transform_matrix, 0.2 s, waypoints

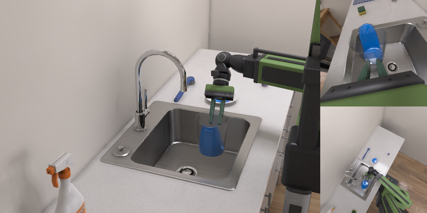R -9 520 985, -67 -7 -74, -10 99 0, 22. Camera -1402 166 1782, 82 35 -46, 38 -93 -2
matrix: -0.737 -0.100 -0.669 -0.009 -0.074 0.995 -0.067 0.520 0.672 0.000 -0.740 0.985; gripper: 0.022

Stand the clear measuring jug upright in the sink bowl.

matrix: -0.735 -0.100 -0.670 -0.010 -0.074 0.995 -0.068 0.520 0.674 0.000 -0.739 0.957; gripper: 0.000
